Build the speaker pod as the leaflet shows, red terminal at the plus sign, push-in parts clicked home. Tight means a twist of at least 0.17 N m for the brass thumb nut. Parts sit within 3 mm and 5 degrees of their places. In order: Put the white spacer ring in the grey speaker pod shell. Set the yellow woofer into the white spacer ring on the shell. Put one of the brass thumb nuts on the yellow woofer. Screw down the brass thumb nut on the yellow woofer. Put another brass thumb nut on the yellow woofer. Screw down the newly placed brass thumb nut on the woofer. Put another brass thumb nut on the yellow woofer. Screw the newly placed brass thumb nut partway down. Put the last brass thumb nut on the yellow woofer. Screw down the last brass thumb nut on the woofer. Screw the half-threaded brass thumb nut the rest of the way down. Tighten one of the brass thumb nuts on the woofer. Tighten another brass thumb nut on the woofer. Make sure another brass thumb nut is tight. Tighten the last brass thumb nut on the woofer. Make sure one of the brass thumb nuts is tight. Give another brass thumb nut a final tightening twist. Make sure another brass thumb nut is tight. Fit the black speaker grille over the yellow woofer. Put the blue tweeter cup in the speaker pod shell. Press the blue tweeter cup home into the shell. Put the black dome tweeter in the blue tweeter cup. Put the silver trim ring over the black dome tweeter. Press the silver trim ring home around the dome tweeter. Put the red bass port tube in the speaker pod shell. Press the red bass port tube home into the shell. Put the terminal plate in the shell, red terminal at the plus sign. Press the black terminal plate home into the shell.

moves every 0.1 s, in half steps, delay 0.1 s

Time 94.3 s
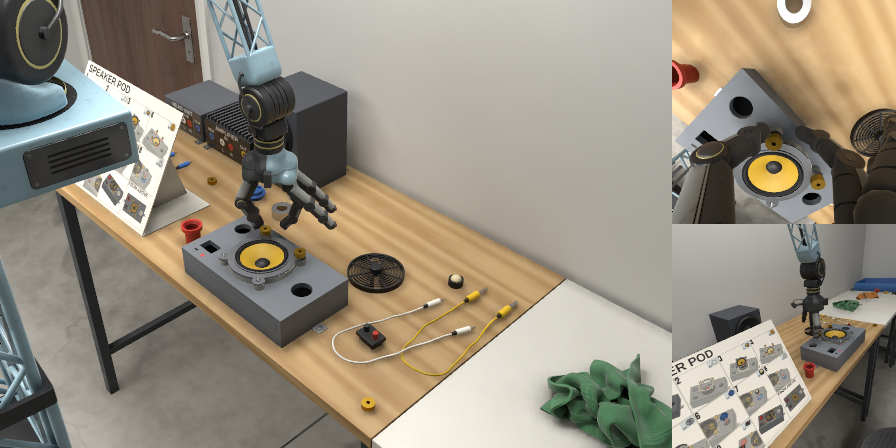C536 R466723570500600500600500498031t500471676i530624657m500525678r470625657e427546589

R443496471
R475494438t500501500
R502496425
R502494420
R524492447m500491498
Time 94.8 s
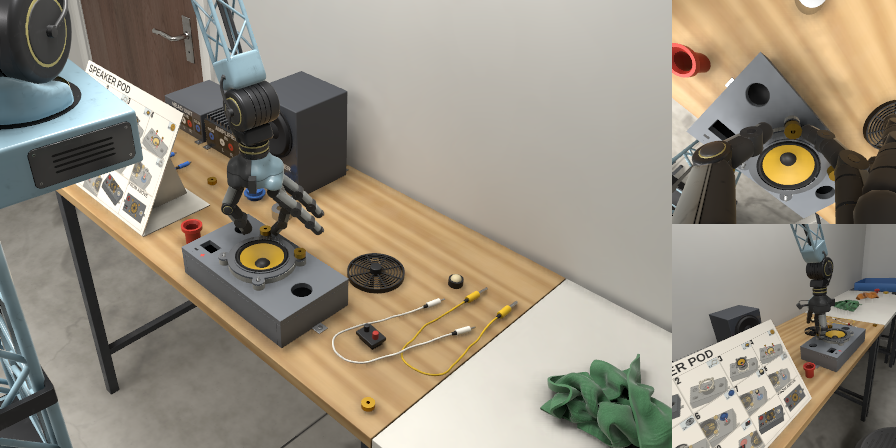C536 R459722560500600502600500499038t500473676i530624657m500534680r470625657e419549592

R556494463m500489497
R555500487m500489496
R524506541m500498499
R502508572m500501500
R500508589m500503501
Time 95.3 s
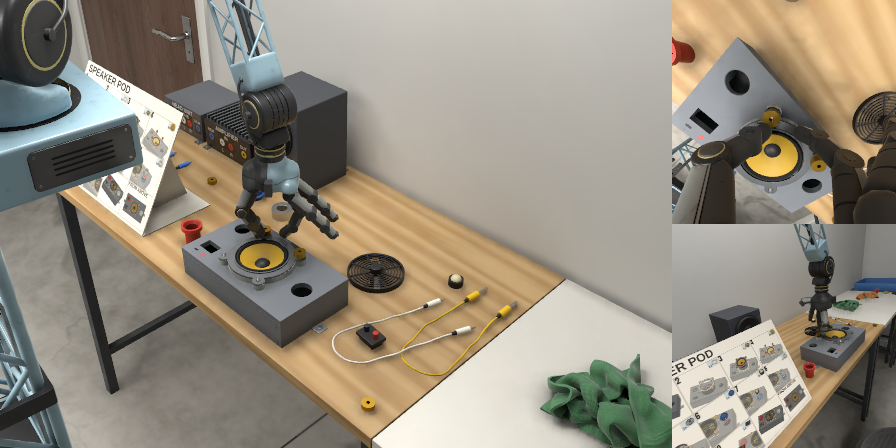C536 R466722562500600500600500498033t500467677i530624657m500523677r470625657e427547589

R481510564
R445504517t500504499
R443496471t500501499e446508518
R475494443e469516513
R501494427e487522509
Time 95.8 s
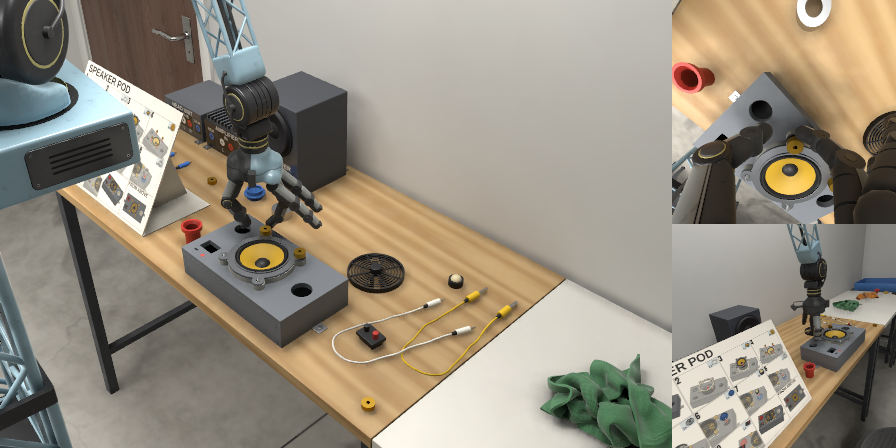C536 R458723566501600501600499498033t500472676i530624657m500529679r470625657e419548591

R503492419m500496499e497520505
R525492445m500490498e523510498
R555496479
R555506521m500497499
R524510550
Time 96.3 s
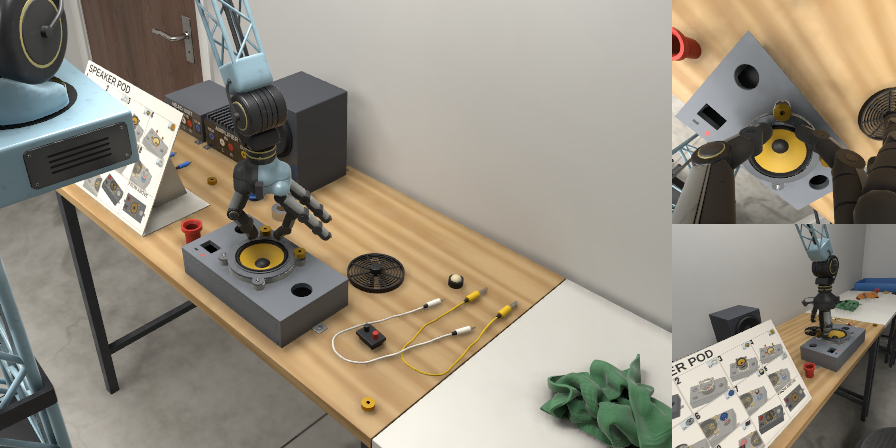C536 R467722556500600500600500498029t500472676i530624657m500525678r470625657e425550590

R502506572m500501500
R503508589
R497510559t500506499
R473504509t500505500
R467492468t500502500
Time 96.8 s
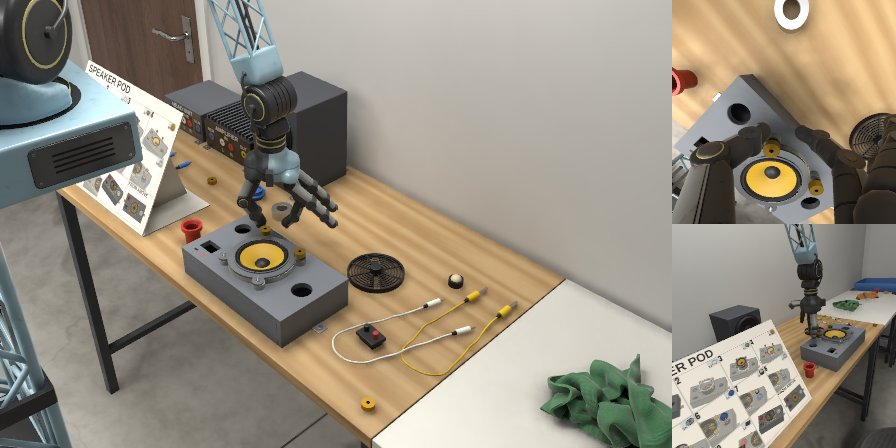C536 R465723568500600500600500498030t500472676i530624657m500525678r470625657e425547590

R481488453
R499494462
hold
hold
hold
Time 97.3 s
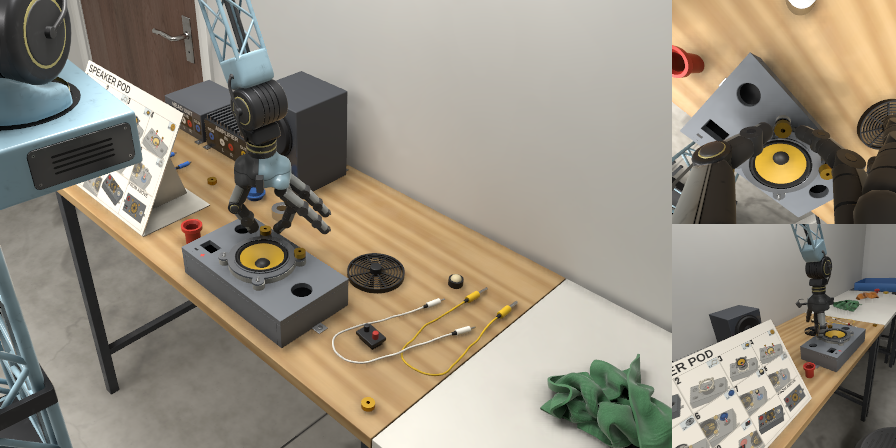C536 R463722562501600500600500498029t500473676i530624657m500525678r470625657e423548591

hold
R500506522
R496508543500502500500
R480508548
R470502528
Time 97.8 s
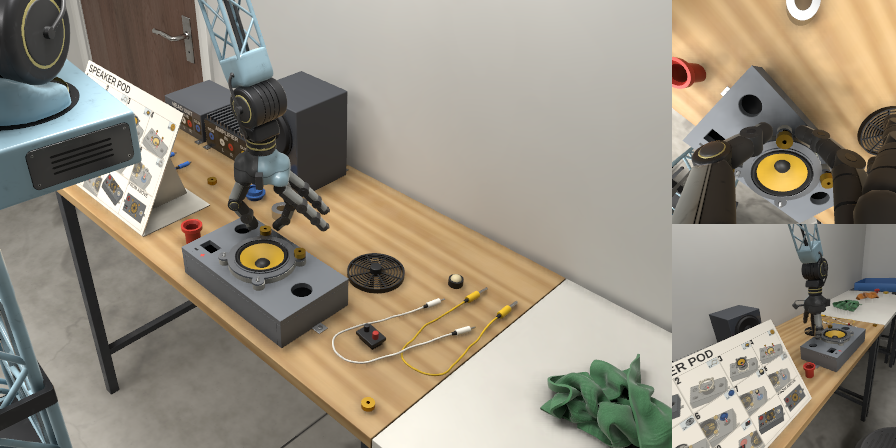C536 R461723568501600500600499497029t500473676i530624657m500525678r470625657e422547590

R479498485
R496494445
R500492424
R497492425
R523494449m500491498
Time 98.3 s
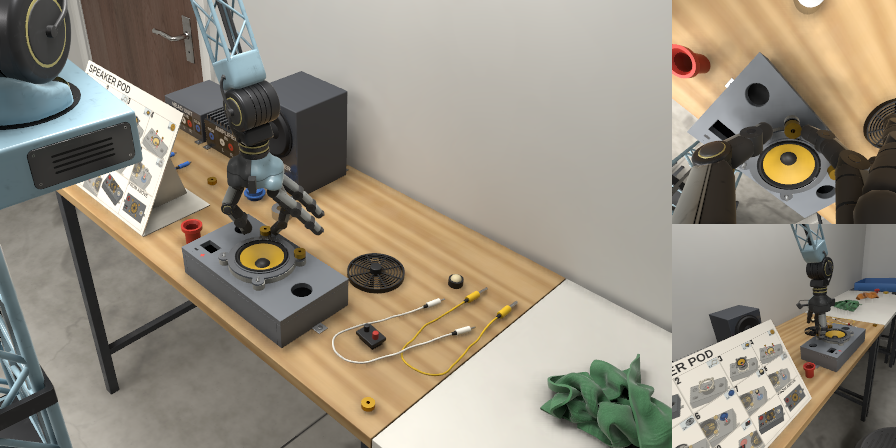C536 R459722558500600500600500497035t500473676i530624657m500531679r470625657e419549592

R561498481m500493499
R556504521m500498500
R522508549
R500506572m500501500
R501508592t500501500e497490496
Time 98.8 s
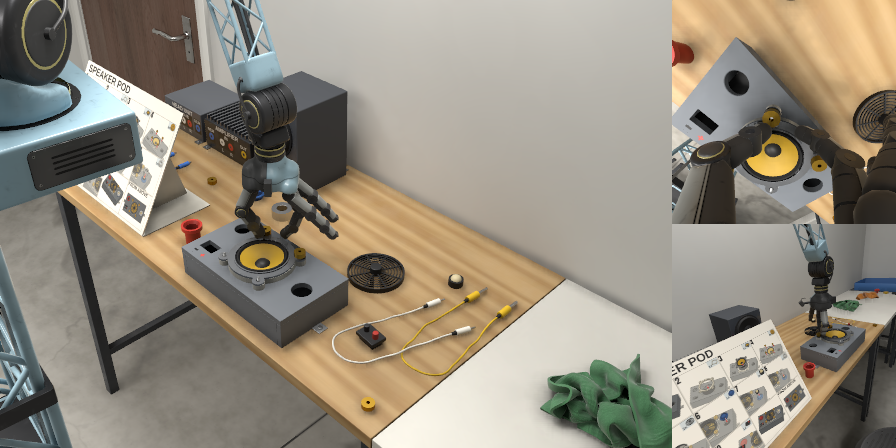C536 R466722561500600500600500498034t500468676i530624657m500525678r470625657e426548589

R480512566t500505499e472496506
R443506521e445500515
R441494470e449504517
R474492440e471514513
R499494426e489522508
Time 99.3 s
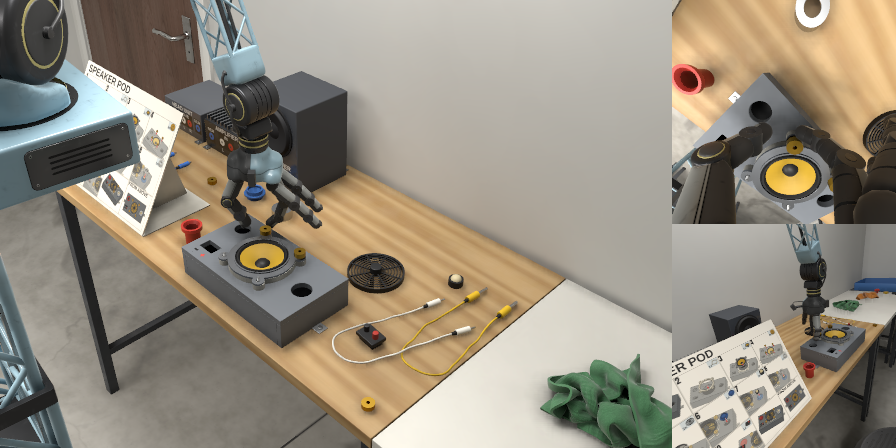C536 R458722566501600501600499497034t500472676i530624657m500529679r470625657e418548592

R503494419e497522505
R525492445m500491498
R558496482m500494499
R556504521
R524510550m500499500
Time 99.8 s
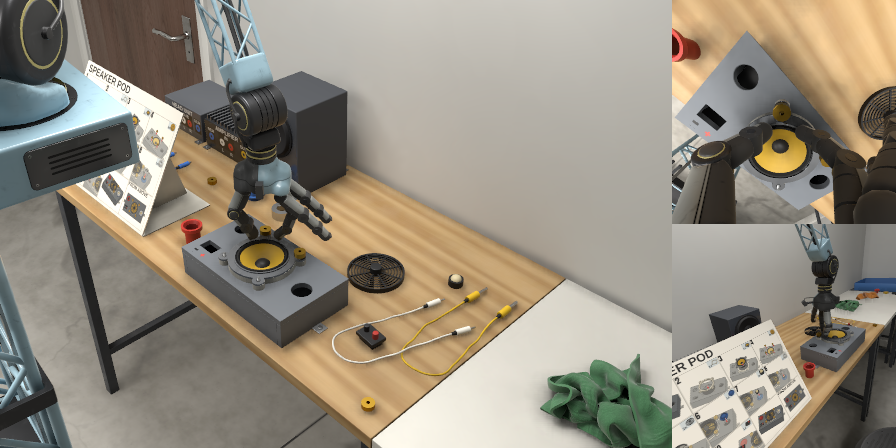C536 R467722556500600500600500497029t500472676i530624657m500525678r470625657e425550591

R500508572m500501500
R500508589
R480510566
R443504521t500504500
R443494471
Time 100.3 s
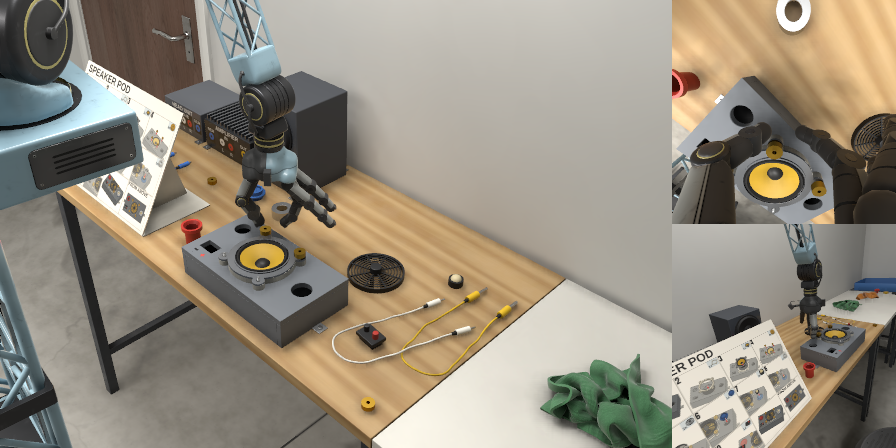C536 R462723570500600500600500497030t500472676i530624657m500526678r470625657e422547591

R474494440t500501500
R499494426
R502494420m500496499
R524492447t500499500m500490498e521514499
R558498482
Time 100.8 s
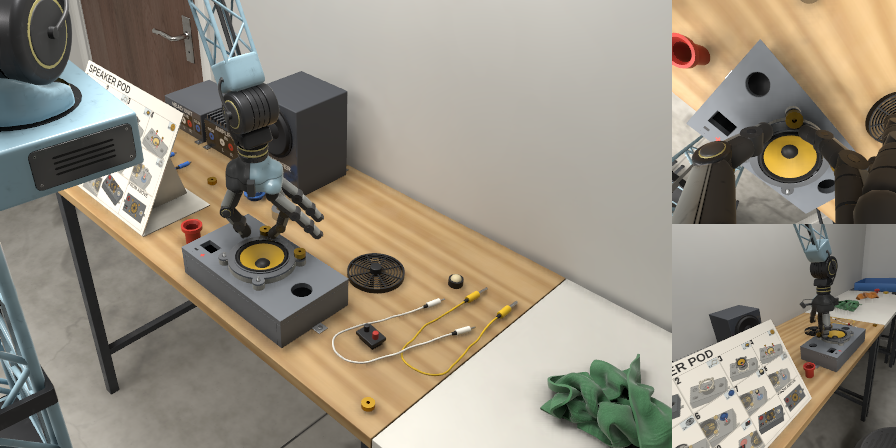C536 R460721556501600501600499497031t500473676i530624657m500527678r470625657e419551592

R556504521m500497500
R524510550m500501500
R500506572
R504508587t500503500m500501500
R498508557t500508499
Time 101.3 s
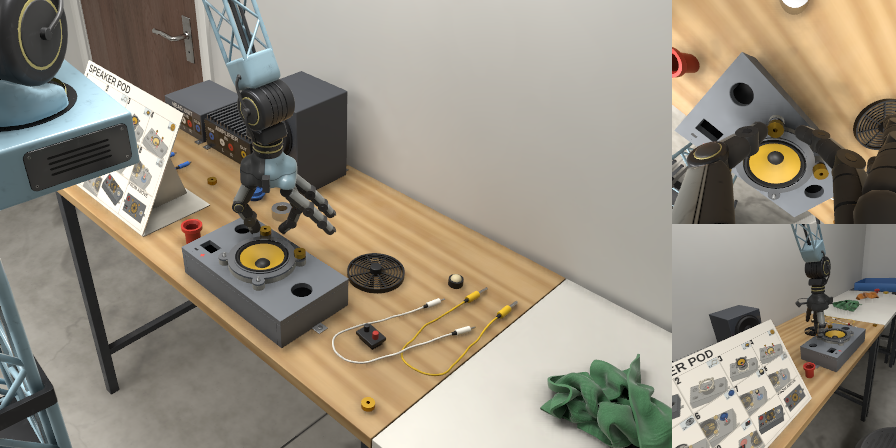C536 R466723567500600500600500497034t500468677i530624657m500526678r470625657e424548590

R473504509t500505499
R466492465t500502499
R482490451
R501494462
R504498482t500499500
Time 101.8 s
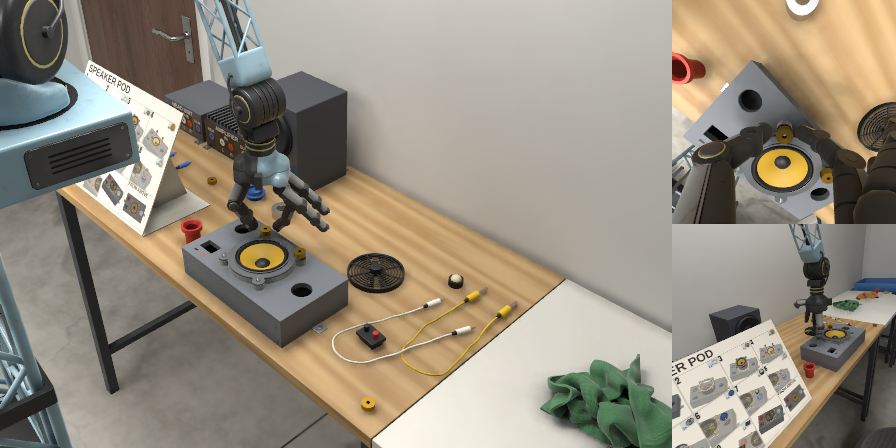C536 R463722562501600500600499497029t500473675i530624657m500526678r470625657e421549591

hold
hold
hold
R499486502
R496470507500502500500t500497500m500502500
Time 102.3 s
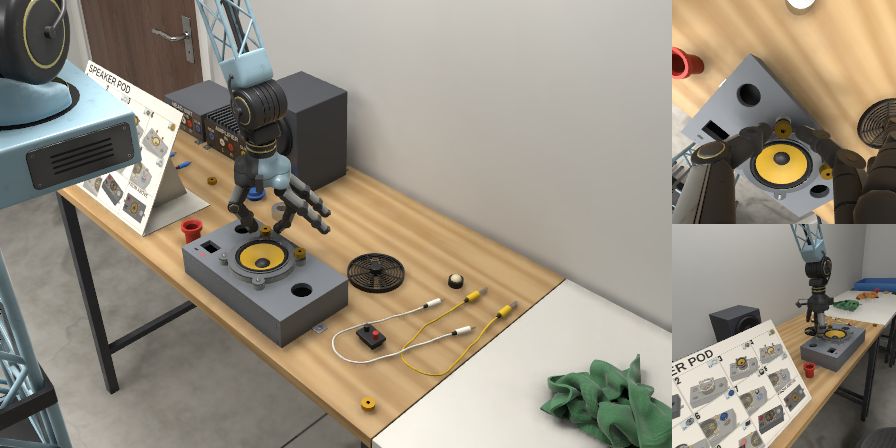C536 R463721562500600500600500497030t500472675i530624657m500526678r470625657e421548591

R489452530500508500500m500503500
R484448555499514502500
R480456575499522502500e513424464
R479470577500526500500e509446473
R478482576500528500500e487470489
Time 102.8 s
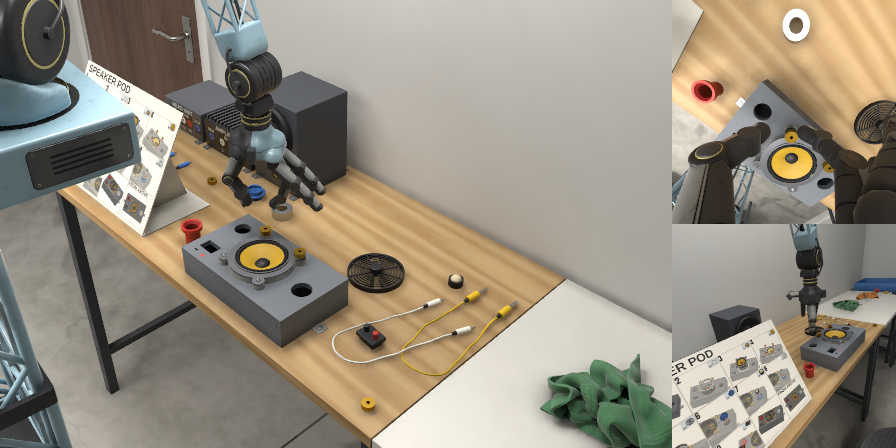C536 R459711575501600500598500483036t500469676i530624657m500528678r470625657e422532584

R477486578499528502500e461490507
R475492577497528501500e437504518
R476492580498530499500e419512524
R474492583500534500500e409522526
R471488593500536500500
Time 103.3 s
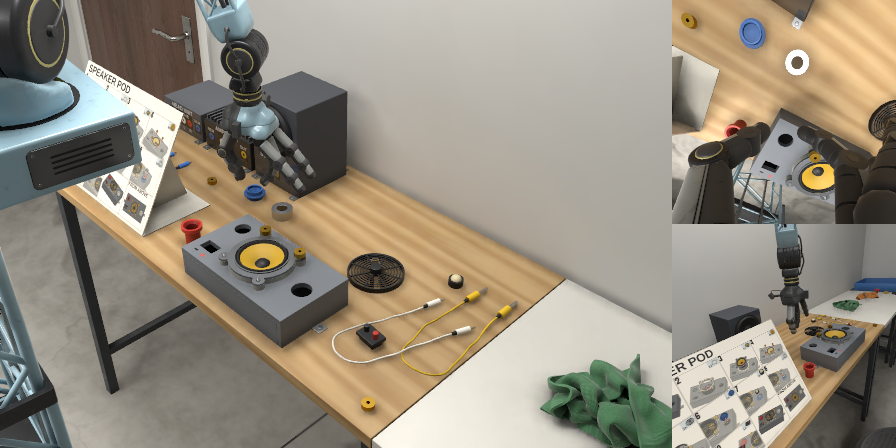C536 R453708595500600500591500458036t500469676i530624657m500528678r470625657e406533588

R468490600500536500500
R462492604500534500500
R453494602500530500500
R446498598500524500500
R437502594501518498500
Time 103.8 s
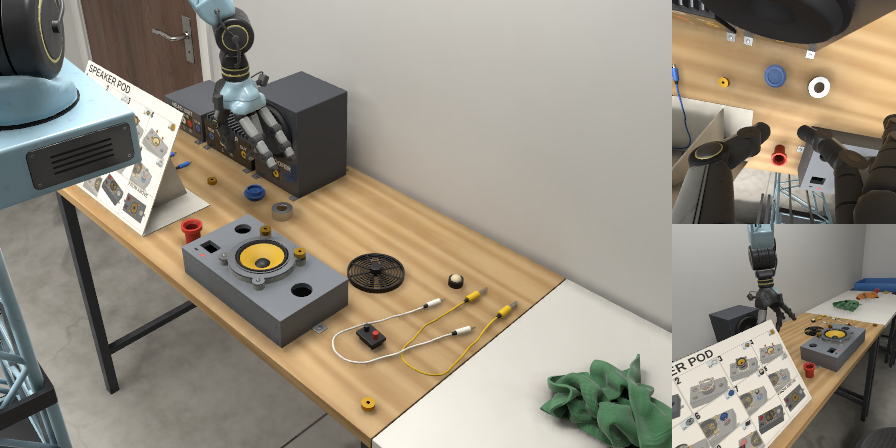C536 R442706621500600500576500435036t500469676i530624657m500528678r470625657e384541593

R432504591501512498500
R427504589500508500500
R428512582500504500500e436542504
R432528578e441556506
R444548563501496498500e455566509
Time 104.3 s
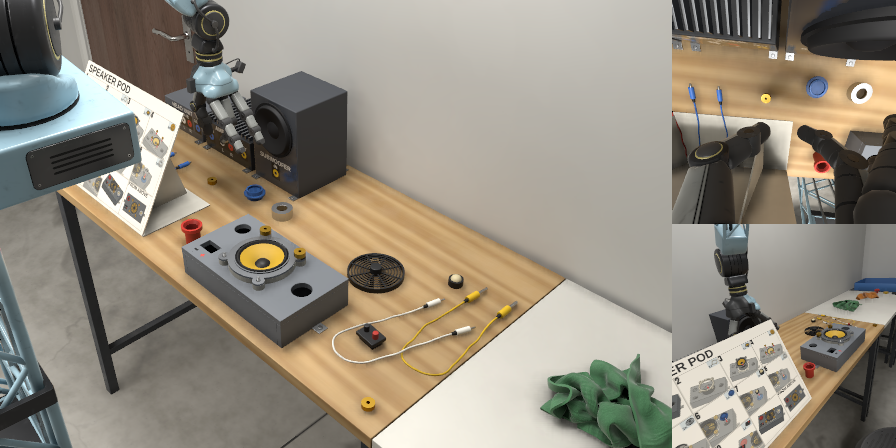C536 R424709642500600499572499430036t500469676i530624657m500528678r470625657e367552594

R462570541500492496500e478574513
R482586518500490496500e493578514
R496594503499488497500e506578514
R502588496499484497500e512572513
R504572496499480497500e512556508
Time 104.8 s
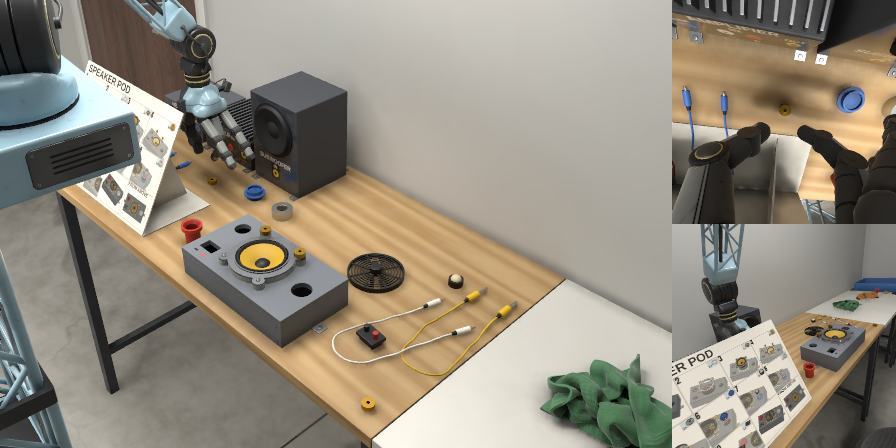C536 R419729648504600497578496438036t500469676i530624657m500528678r470625657e364571597

R506554496500476496500e510546507
R508542497499476497500e507536504
R505530498499480497500e512522504
R503516499e506508501
hold
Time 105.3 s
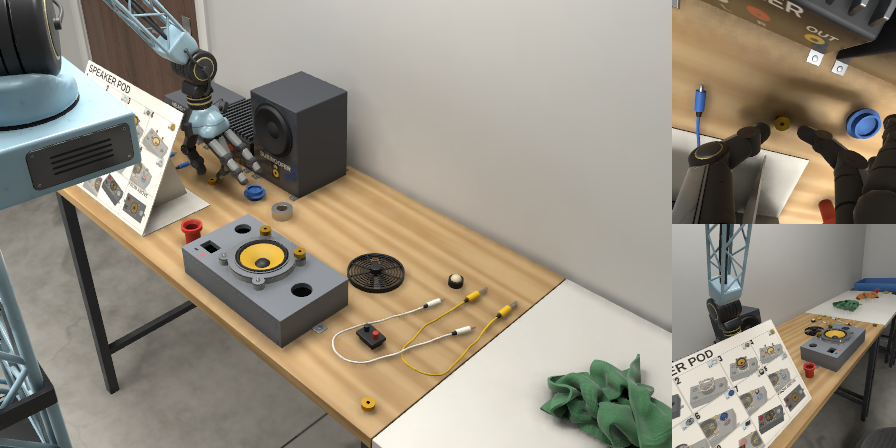C536 R420739648506600497587493452036t500469676i530624657m500528678r470625657e366579598

hold
hold
hold
hold
R502508501
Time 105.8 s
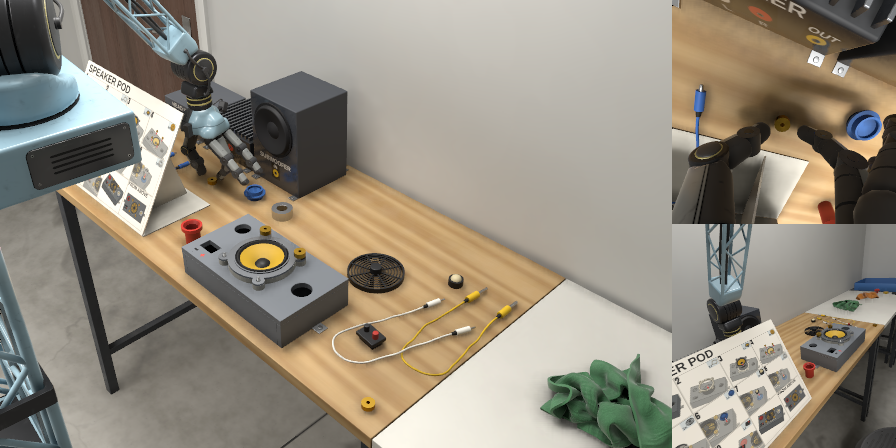C536 R420739647506600497587493452036t500469676i530624657m500528678r470625657e366579598

R502518501
R502526501
R502524501t500501500m500499500
R500516500500498500500t500505500m500495500
Rt500508500m500492500
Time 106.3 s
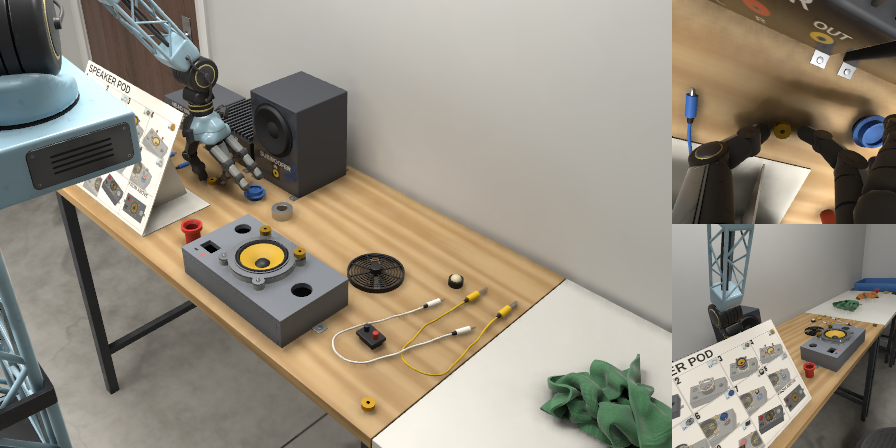C536 R421744648506600497587493452033t500470675i530624657m500527678r470625657e368583599

R501506498m500494500
Rt500503500i500499501m500495499r500498502
Rt500507498i500495504m500490496r500493506
Rt500511497i500493506m500483494r500493506
Rt500512496i500492506r500492506
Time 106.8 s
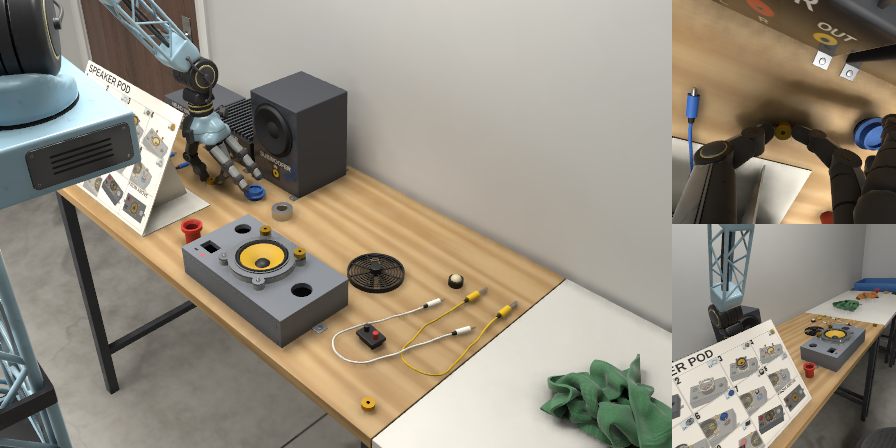C536 R421744648506600497588494452020t500476675i530621660m500519676r470620661e368583599

Ri500492506m500487496r500492506
Ri500492506m500487495r500492506
Ri500492505m500486495r500492505
Ri500492505r500492505
R500502496i500492505r500492505
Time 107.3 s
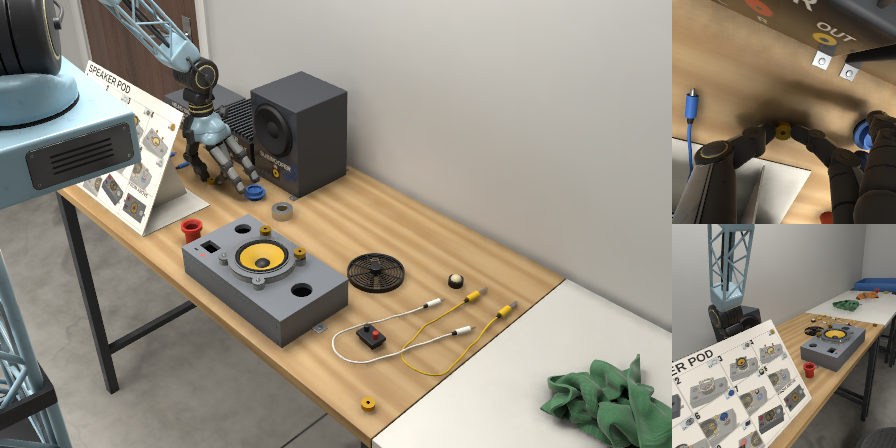C536 R421744648506600497588493452019t500477675i530608669m500519677r470608669e368583599

R500500496i500492505r500492505
R499492497500502500500i500492504r500492505
R498480499500504500500i500491504r500494503
R497464501500512500500
R496450500501522503500
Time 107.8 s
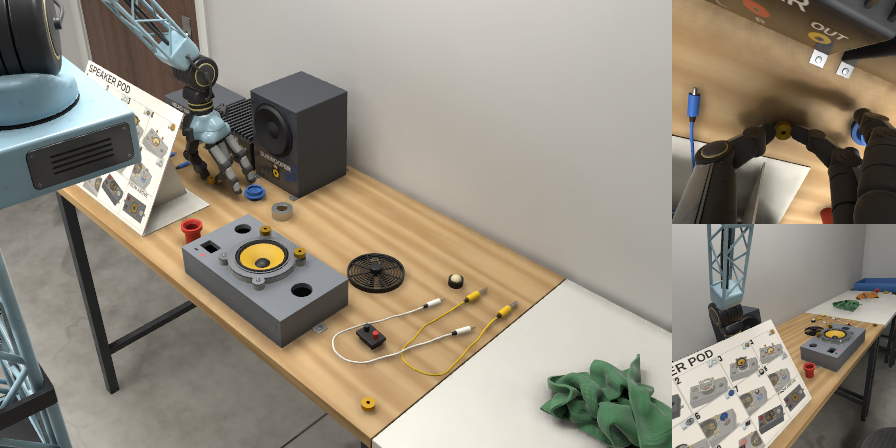C536 R420741648506600497586493449019t500477675i530596675m500519677r470598675e367580598

R496438500503526504500t500510497i500498501m500485494r500498501
R498428499503524504500e487444494
R500418500503518504500
R502408501503514504500
R509406496503512504500
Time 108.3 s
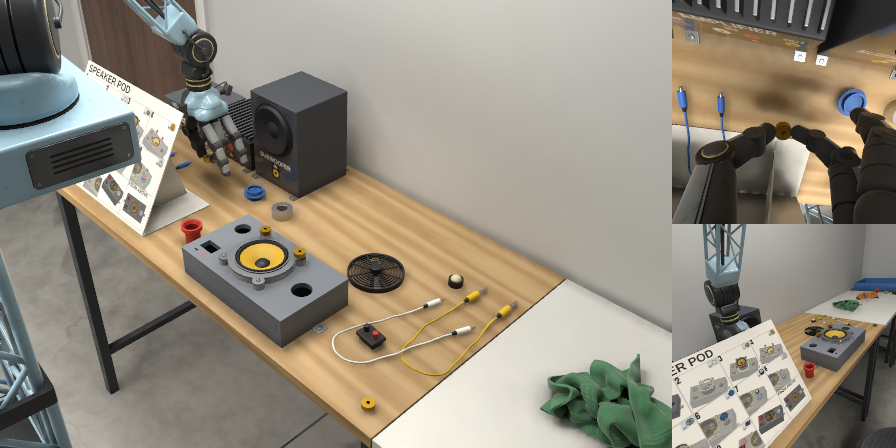C536 R420722648503600500575498434019t500477675i530595676m500519677r470596676e365564597

R516408486500510504500e501426485
R531424464500504504500
R551448443501498503500
R570472423499492502500
R577486413499490502500e564458496
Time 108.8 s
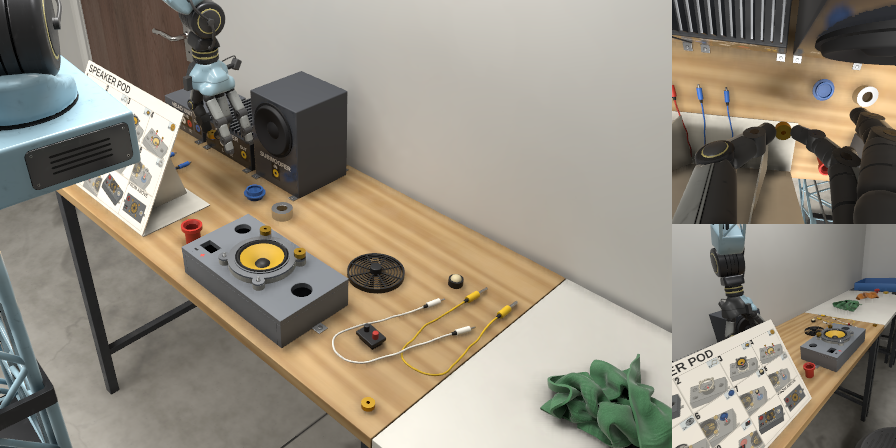C536 R429706638500600501574500433019t500477675i530595676m500519677r470596676e372546593

R572492411500484500500
R562494408500478500500
R551496407500466500500
R540498406500454500500
R524500411501446498500e583454477
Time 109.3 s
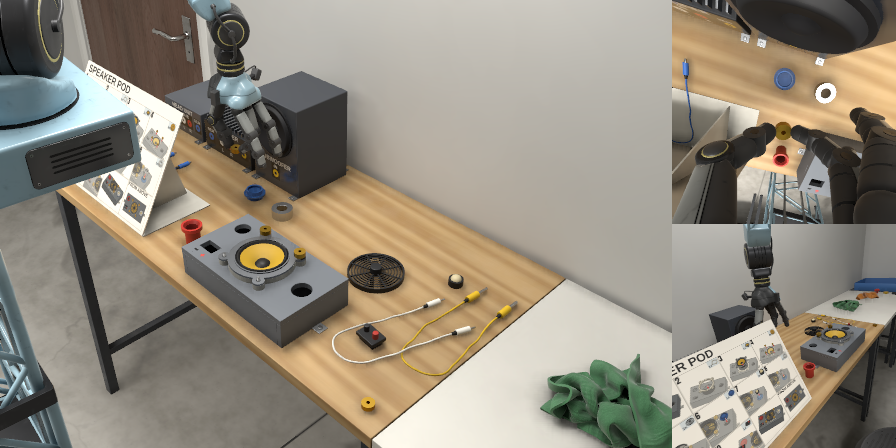C536 R444705615500600501588500452019t500477675i530595676m500519677r470596676e392535590

R509500420503442499500e582456474
R500502424502440501500e591460470
R499502435500446500500t500509497m500487495r500499500
R499502448500456500500t500506499m500495499
R496502458501464498500t500494503i500530481m500511506r500529480
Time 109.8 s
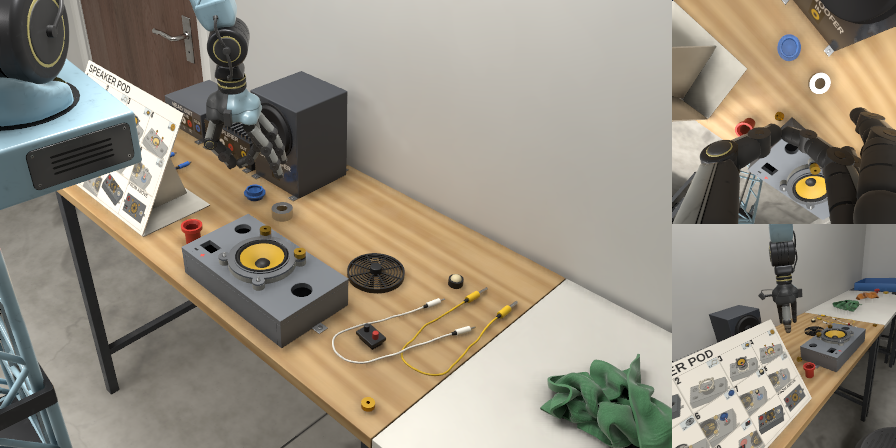C536 R446705597501600502600499497000t500486672i530594676m500506672r470595676e414525583

R496502471500476500500t500496502i500529482m500507504r500529481
Rt500495503i500522486m500510505
Ri500509493m500505502r500509493
R497500501500500500500
hold
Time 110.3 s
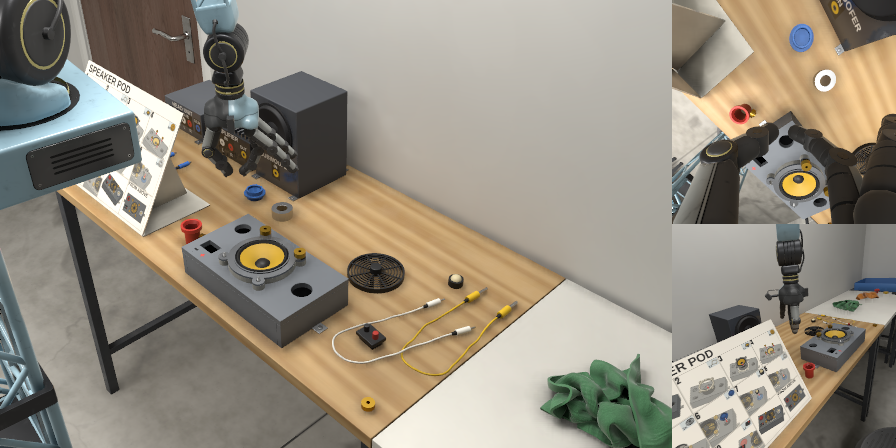C536 R445706593501600502600499508013t500480676i530624657m500517678r470624657e421523580

hold
hold
hold
hold
hold
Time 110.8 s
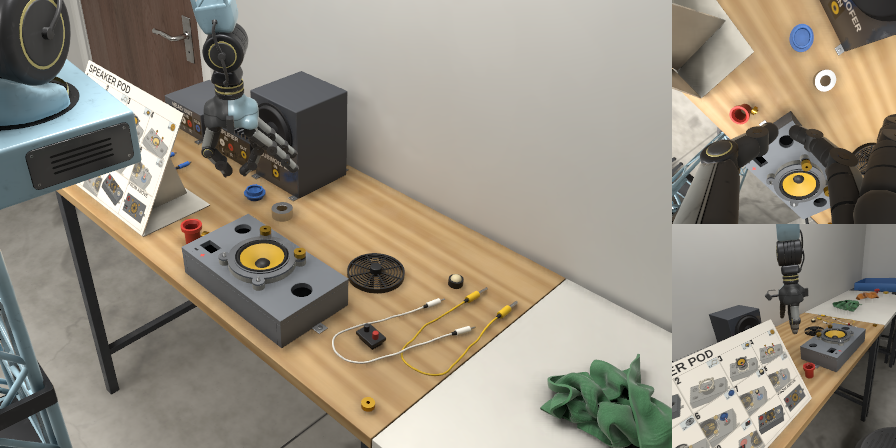C536 R445706593501600502600499507013t500480676i530625657m500517678r470625657e421523580

hold
R498500499500498500500
R493506496501486498500t500497500m500504500
R487512491499470497500t500493500m500507500
R478520487499452497500t500490500m500510500
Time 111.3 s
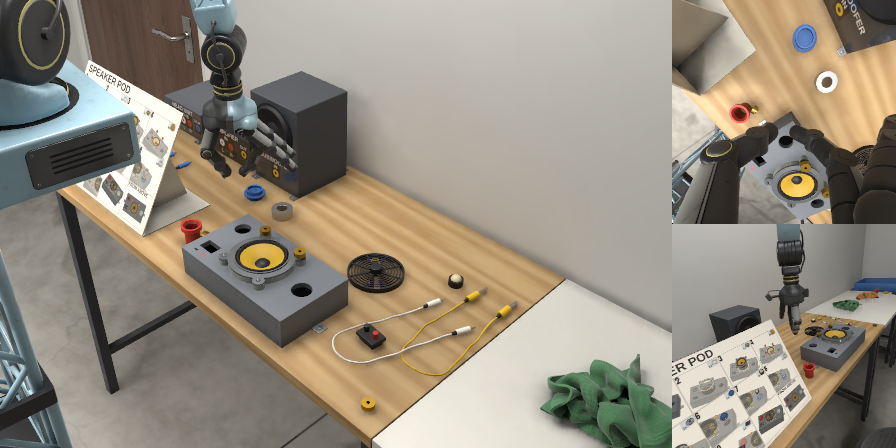C536 R444707592502600502599498517019t500478676i530625657m500520678r470625657e425524579

R468526484499438497500
R465530480498430495500
R466532479498428495500
R464534482497430496500
R464540482497432496500
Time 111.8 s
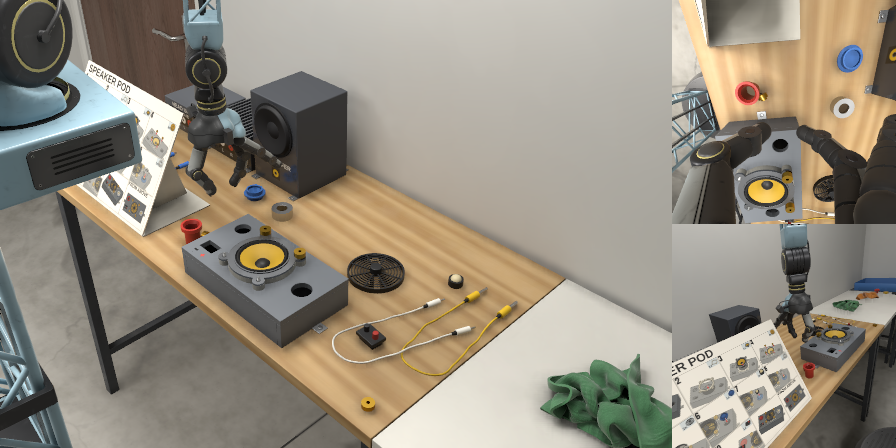C536 R436714588505600501573496568034t500470676i530625657m500527678r470625657e435529578

R470544483497440496500
R476546486497450496500
R479546489499458497500
R479548489498462499500
R485542490498468499500
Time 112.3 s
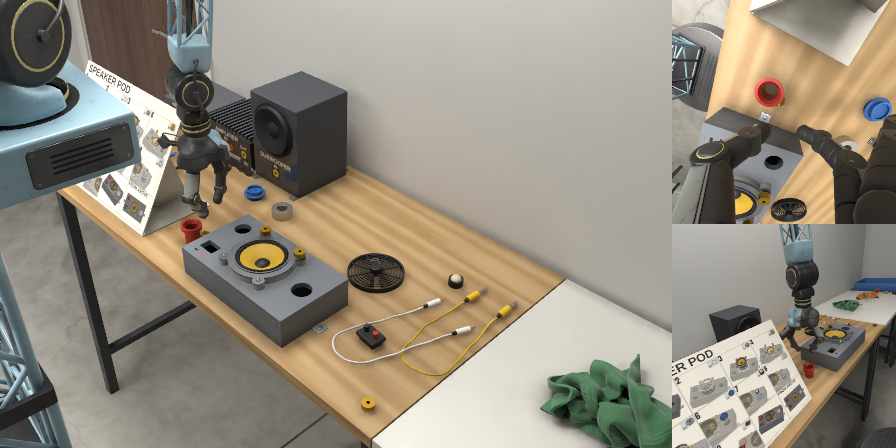C536 R429726585507600501536497593034t500470676i530625657m500528678r470625657e435541584

R488534492498474499500
R493518496499486497500
hold
R500500500500500500500
hold
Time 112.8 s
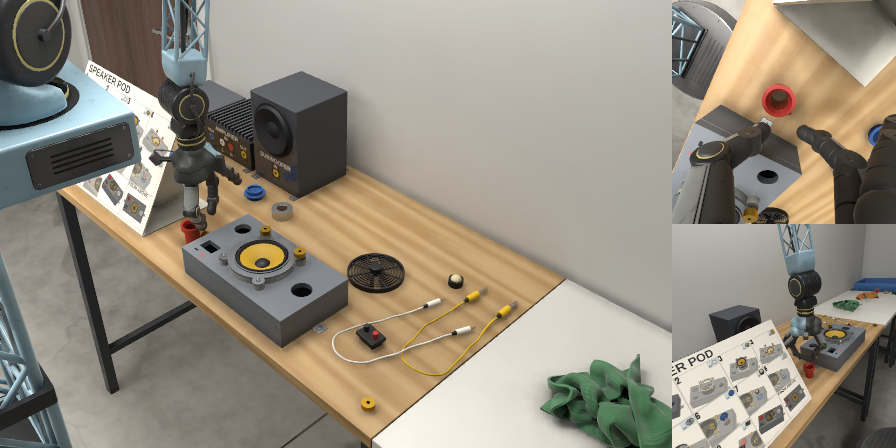C536 R428730584508600501525497597034t500470676i530625657m500528678r470625657e433546586

hold
R500512500
R498524499
R499538497
R500540500
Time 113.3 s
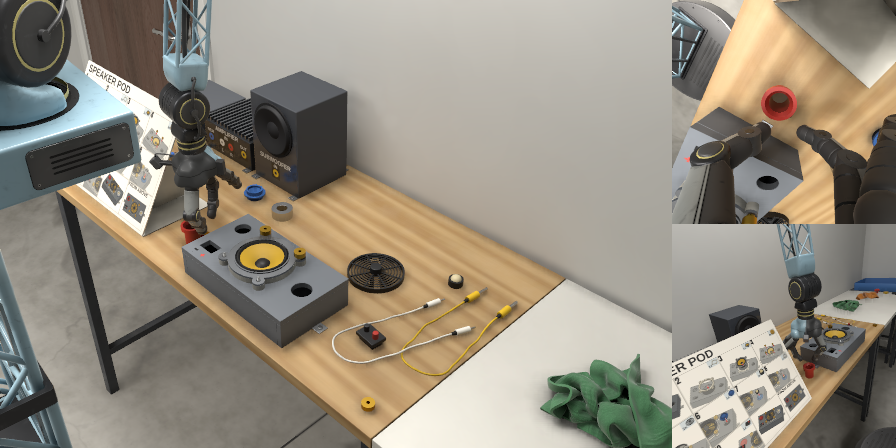C536 R427735584507600501525498597034t500470676i530625657m500528678r470625657e434550587

R497538501
R496530504
R494526504
R495522506e504520504
R496518504e505520503
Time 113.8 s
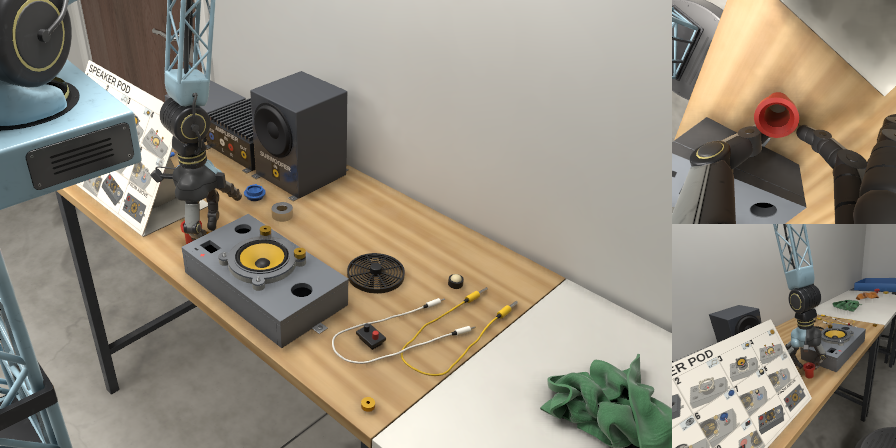C536 R426743585507600501525498597034t500470676i530625657m500528678r470625657e435558589

R496514503t500502500m500498500
R499510502t500506500m500495500
R499506502m500495500
Rt500505500m500495500
Rt500506500m500495500
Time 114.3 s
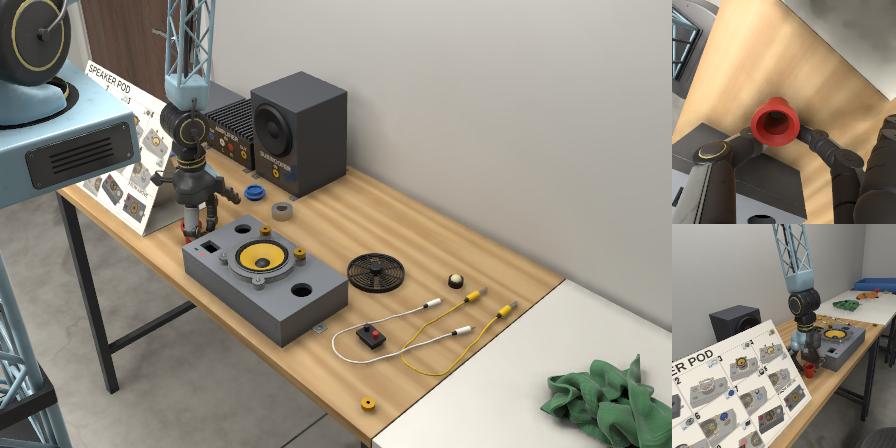C536 R426744585507600500525498597026t500473676i530625657m500523678r470625657e434560590

Rt500506500m500495500
hold
Rt500503499m500497499
Rt500506498i500498502m500492497r500496503
Rt500510496i500493506m500486494r500493506
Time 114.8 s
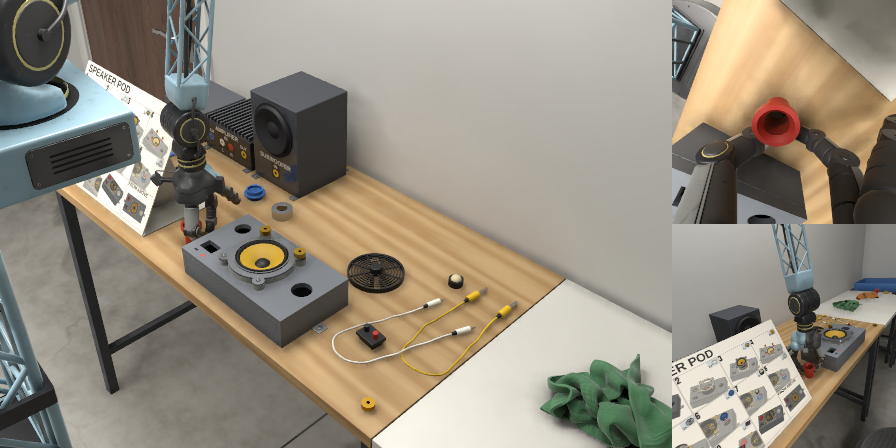C536 R426744585507600500525499597022t500475676i530625657m500519678r470624657e434560590

Rt500511496i500491508m500486494r500492506
Ri500491507m500486495r500492506
Ri500492506r500492506
Ri500493505r500492505
R501502503i500497502r500492505
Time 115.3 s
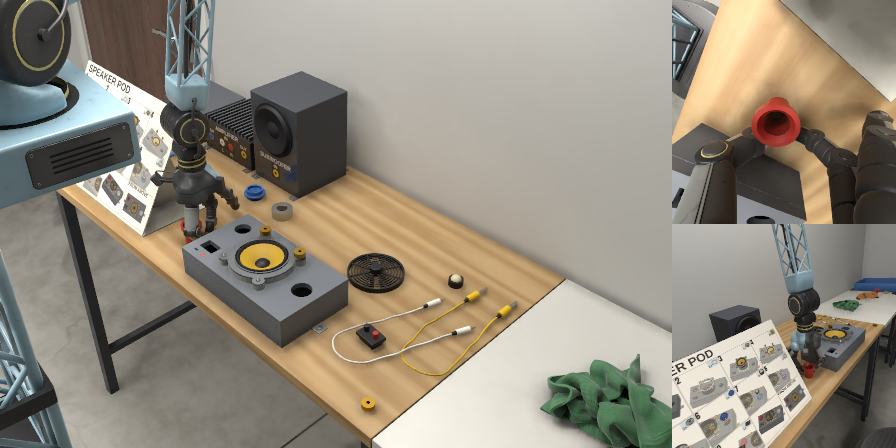C536 R426744585507600500525498597019t500476675i530609670m500519678r470612667e434560590

R501500503r500492505
R504496502i500501499r500492505
R507494499r500492504
R512488499r500492504
R515484501r500493504
